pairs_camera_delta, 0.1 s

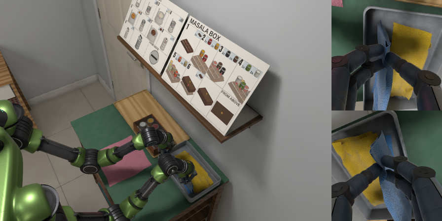R 108 347 1347, 13 62 78, -93 34 -11, 0, tips 0 -13 146, 12 1 147, -12 1 147. L 12 226 1464, 13 62 77, 81 -52 28, 0, tips 0 6 146, 12 -12 146, -12 -7 147. Base. Camera 1343, 0 -69 -72

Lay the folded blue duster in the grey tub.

R: position x=+1 y=+11 z=+12 rotation rx=+0.0 ry=+0.1 rz=+0.0 grip=+1 thumb thumb_x=+0 thumb_y=+11 thumb_z=-5 index index_x=+0 index_y=-7 index_z=-3 middle middle_x=+0 middle_y=-8 middle_z=-3 | L: position x=+1 y=+11 z=+12 rotation rx=+0.0 ry=+0.1 rz=-0.1 thumb thumb_x=+0 thumb_y=-8 thumb_z=-4 index index_x=+0 index_y=+4 index_z=-1 middle middle_x=+0 middle_y=+9 middle_z=-4 | base forward=+0 left=+0 turn_left=+0.0
